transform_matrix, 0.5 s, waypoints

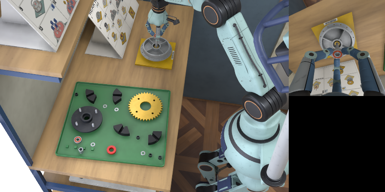R 425 -382 135, 0 0 -100, 75 66 0, 26, tips 0 -20 146, 19 11 146, -19 11 146. Base. Camera 290 795 1255, 9 -59 -81, -98 -17 1
matrix: -0.662 0.749 0.000 0.425 0.749 0.662 -0.001 -0.382 0.000 -0.001 -1.000 0.135; gripper: 0.026; thumb: 0.000 -0.020 0.146; index: 0.019 0.011 0.146; middle: -0.019 0.011 0.146
base: 0.000 0.000 0.000

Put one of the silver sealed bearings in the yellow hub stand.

matrix: -0.663 0.749 0.000 0.424 0.749 0.663 -0.003 -0.381 -0.002 -0.002 -1.000 0.128; gripper: 0.012; thumb: 0.000 -0.011 0.143; index: 0.008 0.005 0.142; middle: -0.007 0.005 0.141
